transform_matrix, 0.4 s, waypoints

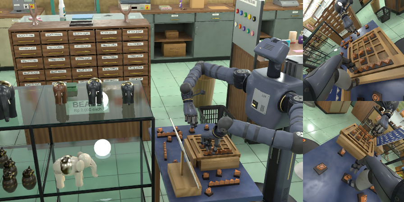R 402 -233 832, 0 1 -100, 22 98 1, 22, tips 15 28 124, 24 65 126, 7 66 125, -10 40 66, -21 39 60. L 511 126 889, 3 -1 -100, -1 100 -2, 25, tips 15 -27 124, 24 -67 126, 6 -67 125, -10 -40 66, -21 -39 59. Camera 1412 1379 1828, -38 -83 -41, -91 42 0
right matrix: -0.975 0.221 -0.001 0.402 0.221 0.975 0.006 -0.233 0.002 0.006 -1.000 0.832; gripper: 0.022; thumb: 0.015 0.028 0.124; index: 0.024 0.065 0.126; middle: 0.007 0.066 0.125; ring: -0.010 0.040 0.066; little: -0.021 0.039 0.060
left matrix: -1.000 -0.013 0.026 0.511 -0.014 1.000 -0.015 0.126 -0.026 -0.015 -1.000 0.889; gripper: 0.025; thumb: 0.015 -0.027 0.124; index: 0.024 -0.067 0.126; middle: 0.006 -0.067 0.125; ring: -0.010 -0.040 0.066; little: -0.021 -0.039 0.059

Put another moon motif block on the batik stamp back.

right matrix: -0.973 0.232 0.000 0.403 0.232 0.973 0.001 -0.235 0.000 0.001 -1.000 0.828; middle: 0.006 0.066 0.125; ring: -0.010 0.040 0.065; little: -0.021 0.039 0.059
